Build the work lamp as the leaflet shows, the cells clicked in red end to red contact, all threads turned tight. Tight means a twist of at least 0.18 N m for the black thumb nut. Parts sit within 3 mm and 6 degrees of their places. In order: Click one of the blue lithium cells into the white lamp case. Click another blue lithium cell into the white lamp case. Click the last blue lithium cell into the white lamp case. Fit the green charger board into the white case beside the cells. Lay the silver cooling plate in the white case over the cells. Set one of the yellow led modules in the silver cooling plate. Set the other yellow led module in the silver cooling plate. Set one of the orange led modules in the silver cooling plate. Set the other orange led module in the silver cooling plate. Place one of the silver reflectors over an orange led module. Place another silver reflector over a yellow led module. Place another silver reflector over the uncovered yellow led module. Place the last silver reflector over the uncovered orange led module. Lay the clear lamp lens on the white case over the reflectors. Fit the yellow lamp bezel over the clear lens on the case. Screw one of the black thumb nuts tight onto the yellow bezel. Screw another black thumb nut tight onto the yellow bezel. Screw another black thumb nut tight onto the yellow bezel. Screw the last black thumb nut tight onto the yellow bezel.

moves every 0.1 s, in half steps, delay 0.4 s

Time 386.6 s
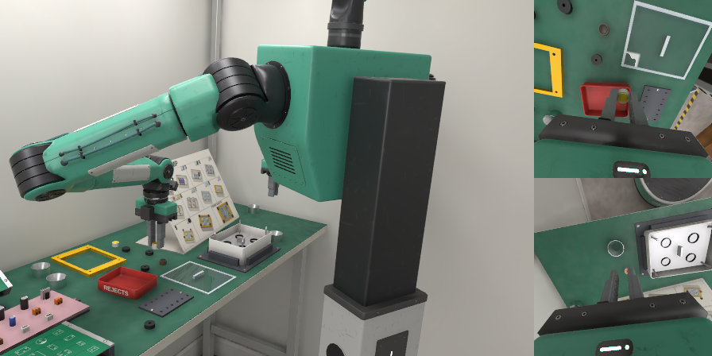C514 R515623656500600500450500413016e601535651 L435638566501600500587499450020e395567480

R525498529 L582498592
R509498510 L582498592e559520613
L581498589e561512607
L578498586
L565498570
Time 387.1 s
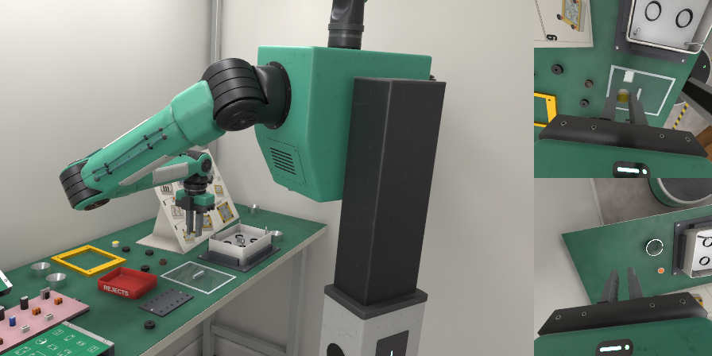C514 R533623678500600500450500413016e615533649 L460638595501600500587499450020e408582516

L545498550
L523498524
hold
L499498497
hold
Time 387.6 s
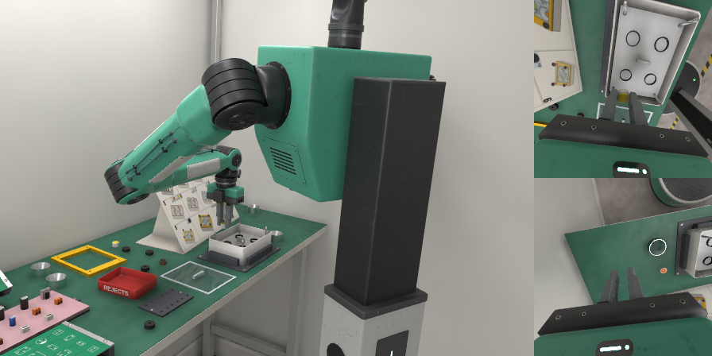C514 R533623678500600500450500413016e615533649 L478638615501600500587499450020e423585539

hold
hold
hold
R497498497 L497500497
hold
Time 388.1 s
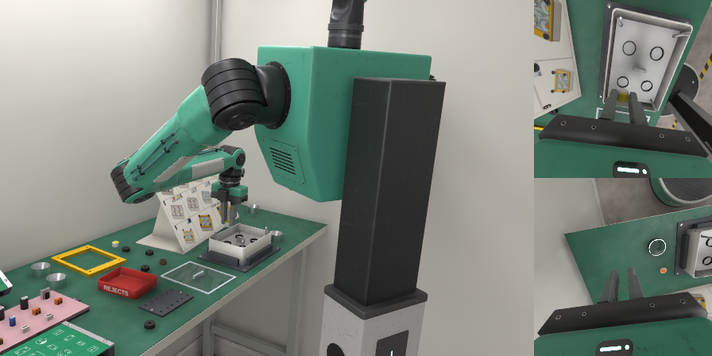C514 R533623678500600500450501413016e615533649 L479638616501600500587499450020e424585540

hold
hold
L500516496
L498534495
L500548496
L499548497
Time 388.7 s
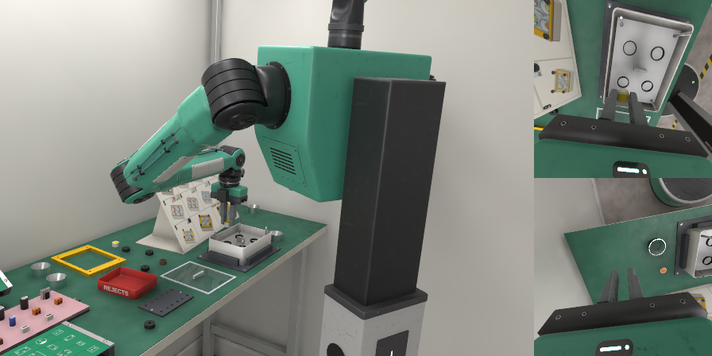C514 R532623678500600500450501413016e615533650 L479638616501600500587499450020e424585540

L499542497500500500500
L500530496
L501522496
L499516497
L499510497
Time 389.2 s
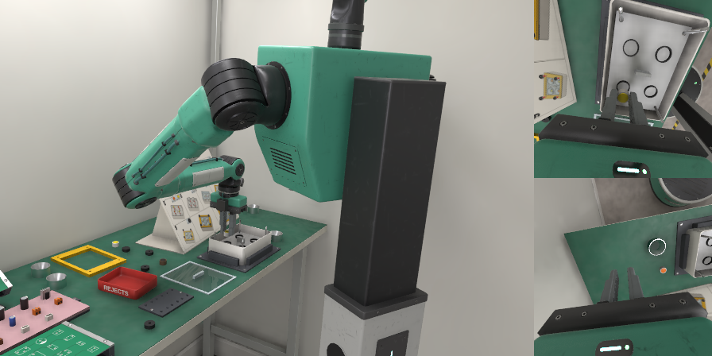C514 R533623678500600500450501413016e615533650 L479649616501600500587499450020e426588538

hold
hold
L499500497500500500510
L499500497500500500509
hold
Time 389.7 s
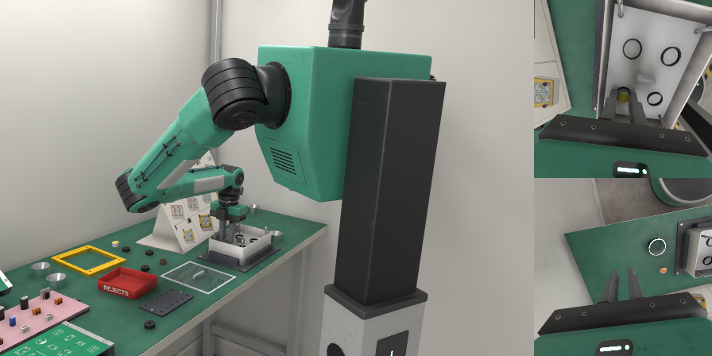C514 R533623678500600500450501413016e615533650 L479654616501600500587499450020e427590538

hold
L501484498
L501462498
L499432497
L499404497e478464517
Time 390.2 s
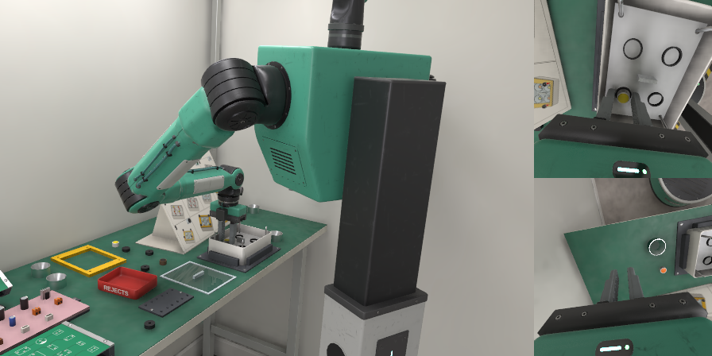C514 R533623678500600500450500413016e615533650 L479654616501600500587499450029e428590537

L499382497
L499374497
L501372498500500500509
L501372498e479438533
L494372498e460398538
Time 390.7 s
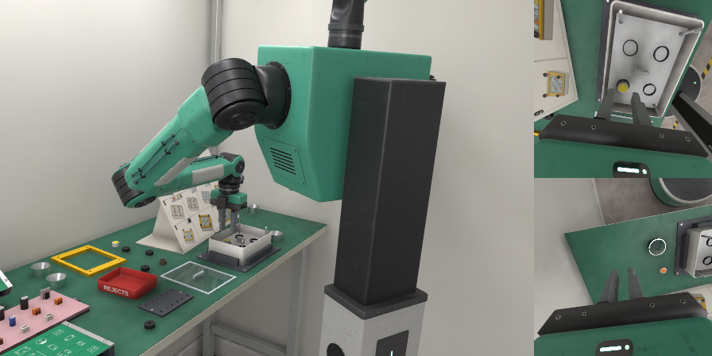C514 R533623678500600500450501413016e615533650 L479638616501600500587499450029e423583540

L479376498e451376533
L449396499e448392506
R500496496 L415426504e450426479
L386462505
L376486506
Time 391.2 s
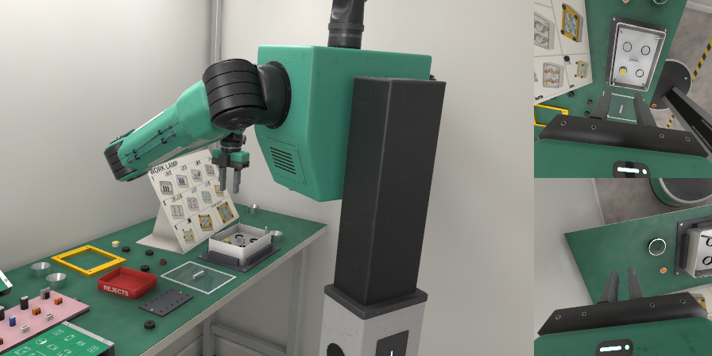C514 R533623678500600500450500413016e615533650 L478605616500600501587500450038e414562548

L373496507
L373498507
L373498507
L374500505
L373500507
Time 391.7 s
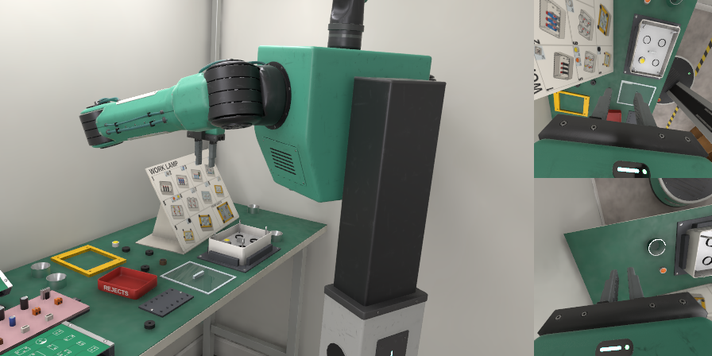C514 R532623678500600500450501413016e615533650 L452592618501600500587499450038e403551538

L373498507e487478484
L375498507
L375498507
L386502505
L404504504
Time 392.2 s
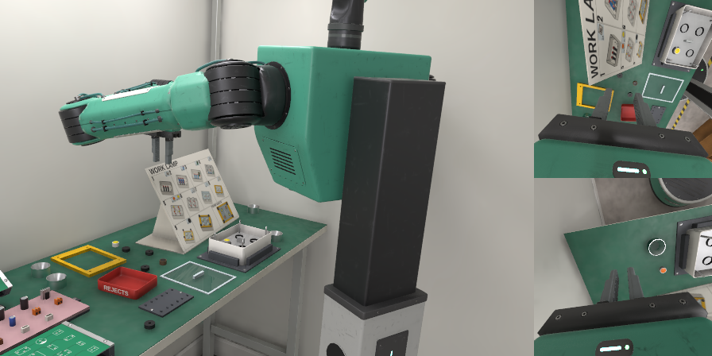C514 R533623678500600500450501413016e615533649 L422592620501600500587499450038e398548530

L432522504
L458546503
L480568501
L494574500
L501576498
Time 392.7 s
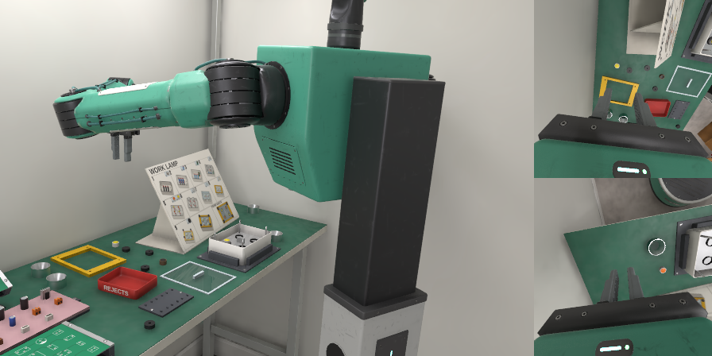C514 R532623677500600500450501413016e615533649 L389593623501600500587499450038e396544529

L501574496
L503576497
L503576499
L503574499
L501574498
